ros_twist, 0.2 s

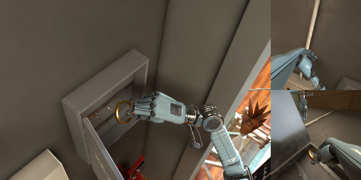R 437 -243 1535, 70 37 -61, 37 54 76, 0, tips 17 76 127, 19 92 126, 7 72 70, -10 65 58, -22 63 51. L 393 143 1768, 30 -75 -59, -92 -38 1, 108, tips 16 -23 126, 25 -155 127, 7 -155 127, -11 -156 122, -28 -156 103. Camera 146 97 2243, 39 -47 -79, -73 -68 4

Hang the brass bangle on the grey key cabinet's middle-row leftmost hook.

right_twist: {linear: {x: 0.018, y: 0.055, z: -0.177}, angular: {x: -0.31, y: -0.65, z: 0.03}}
right_gripper: {position: 0.000}
right_thumb: {thumb_x: 0.000, thumb_y: 0.000, thumb_z: 0.000}
right_index: {index_x: 0.000, index_y: 0.000, index_z: 0.000}
right_middle: {middle_x: 0.000, middle_y: 0.000, middle_z: 0.000}
right_ring: {ring_x: 0.000, ring_y: 0.000, ring_z: 0.000}
right_little: {little_x: 0.000, little_y: 0.000, little_z: 0.000}
left_twist: {linear: {x: 0.000, y: 0.000, z: 0.000}, angular: {x: 0.00, y: 0.00, z: 0.00}}
left_gripper: {position: 0.108}
left_thumb: {thumb_x: 0.000, thumb_y: 0.000, thumb_z: 0.000}
left_index: {index_x: 0.000, index_y: 0.000, index_z: 0.000}
left_middle: {middle_x: 0.000, middle_y: 0.000, middle_z: 0.000}
left_ring: {ring_x: 0.000, ring_y: 0.000, ring_z: 0.000}
left_little: {little_x: 0.000, little_y: 0.000, little_z: 0.000}
